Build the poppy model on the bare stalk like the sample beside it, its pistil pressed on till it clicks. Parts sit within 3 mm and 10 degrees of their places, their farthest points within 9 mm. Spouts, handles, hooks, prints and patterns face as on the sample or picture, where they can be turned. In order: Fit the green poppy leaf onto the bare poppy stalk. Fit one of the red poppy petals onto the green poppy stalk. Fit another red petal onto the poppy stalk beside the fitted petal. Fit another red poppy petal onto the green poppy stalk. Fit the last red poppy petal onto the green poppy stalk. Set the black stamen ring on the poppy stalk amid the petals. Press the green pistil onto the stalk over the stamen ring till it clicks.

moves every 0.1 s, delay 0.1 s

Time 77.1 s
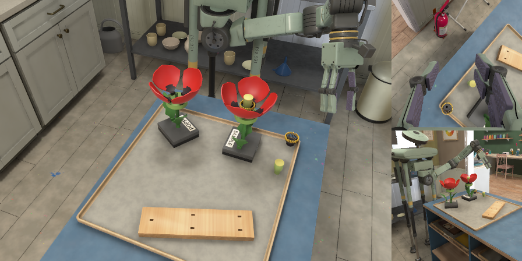C544 R590635413502584446406482469057e604633520

B502508492
B501505495
hold
hold
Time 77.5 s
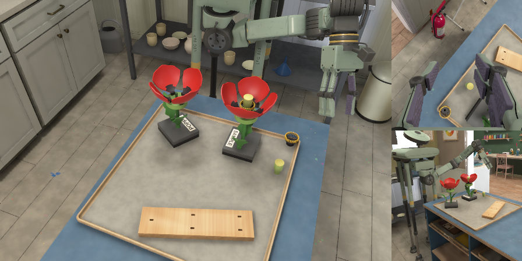C544 R588635410500584446406482472057e606633516

hold
hold
hold
hold
R496517513502499493500
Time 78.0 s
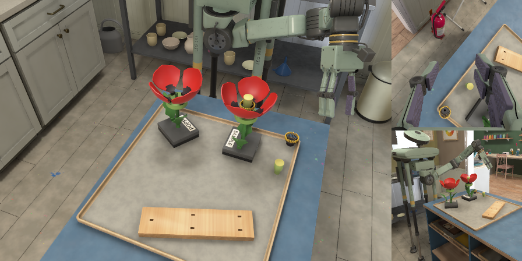C544 R588635410500584445406482472057e606633517

R493534526504499486500
R491544534505501487500
R490544535506504491500
R490544535508505494500
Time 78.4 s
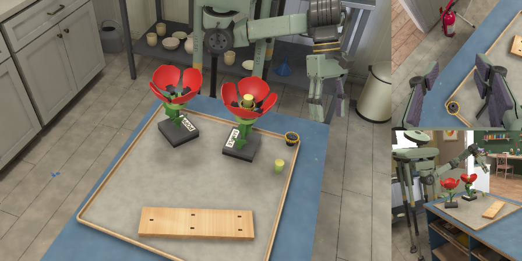C544 R586646419512585449404497471057e609635524

R489543534509506495500
R490538531512506499500
R492531525514506503500
R494526521517506506500
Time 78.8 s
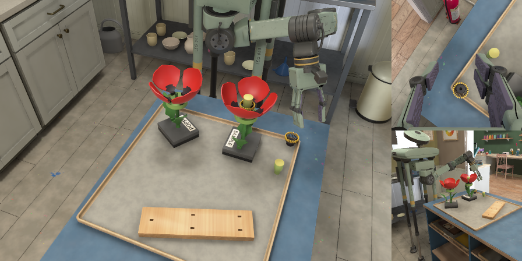C544 R581664434514591460402506480057e613642532

R494524519519505506500
R494524517519505506500e497496490
R494525515519504505500e496489492
R496525512516503504500e495486492
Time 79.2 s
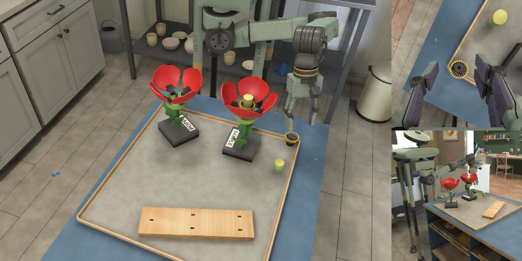C544 R579674440505598481401503488057e612642530

R498524508514503503500e495487492
R500517504e496491494
R500507501503501501500
R500500500500500501500
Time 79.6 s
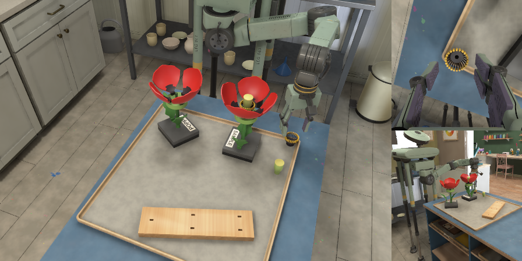C544 R578683444501600500400501492057e610637527

hold
R500501500
R500507499
R500512499
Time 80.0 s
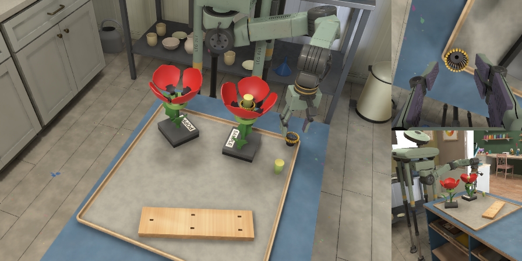C544 R578683444500600500400500492057e611638527

R500514499
R500511500
R500508500500499500500
R500506500
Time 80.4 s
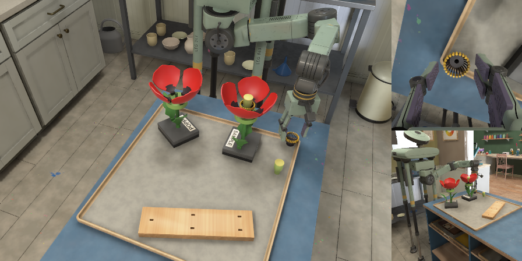C544 R578688444500600500400500492057e611640527

R500504500
hold
hold
R500500500500500500484
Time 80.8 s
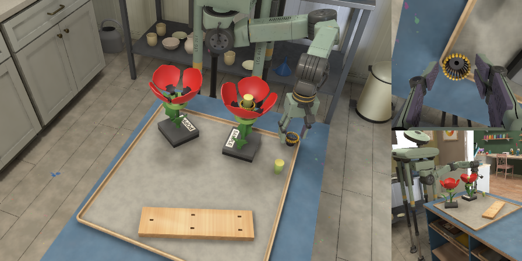C544 R578690444500600500400500491057e611641527

hold
hold
hold
hold
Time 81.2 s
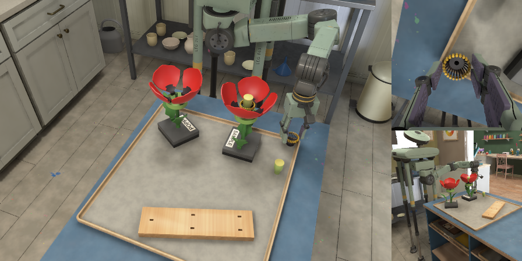C544 R578690444500600500400500491043e611641527

hold
hold
hold
R499499500
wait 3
R500483501495500497500
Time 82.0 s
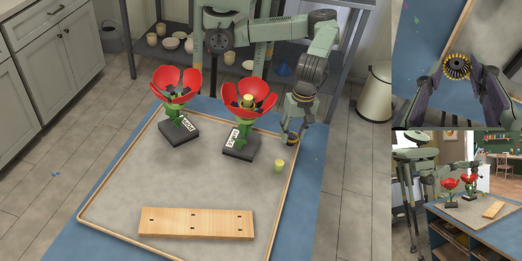C544 R578690444500600500400500491043e611640527

R499465503490500495500
R497453507485500493500
R495451511483500491500
R491455517482500491500
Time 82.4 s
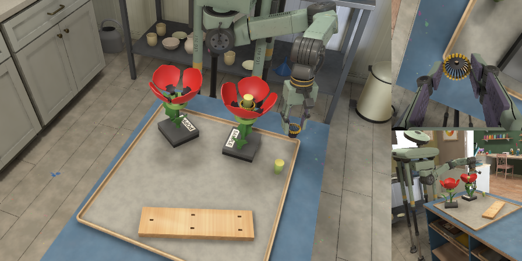C544 R578678445506599487401505491043e611635534

R487460524483500491500
R481466534487500494500
R475472541493500497500e499499527
R470478543497500500500e502507513
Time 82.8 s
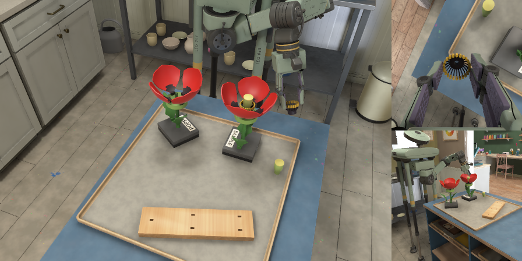C544 R571659457518591463402515488043e610628552

R465482542499500502500e504510501
R460482539500500504500e500500497
R456482535500500505500e497494488
R451480528500501506500e497492475
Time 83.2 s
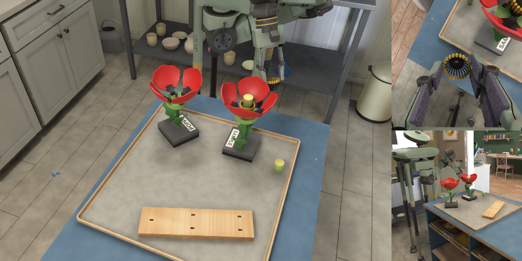C544 R556651474516590460401512488043e610629552

R448479521500501507500e497492458
R446478513500501509500e491484457
R444478506500502510500e487481456
R443478498500502511500e482485442
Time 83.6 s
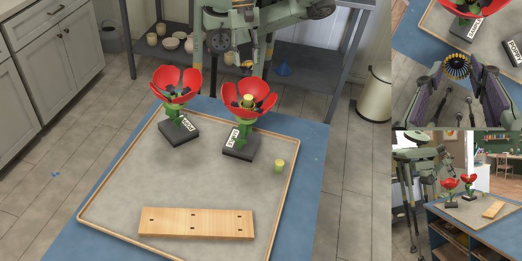C544 R538643482508590458401504489043e609625540

R444478490501502511500e477492428
R446480482501502510500e470497424
R447480476502502509500e463496429
R452484471504501506500e462492445
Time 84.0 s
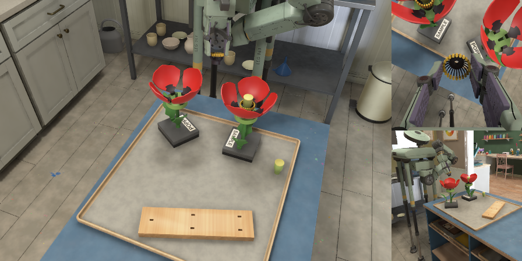C544 R513634478493591459401488492043e595620507

R455486468507501504500e461485460
R459494466512500501500e460483468
R464502465516500498500e458485469
R472518470518500495500
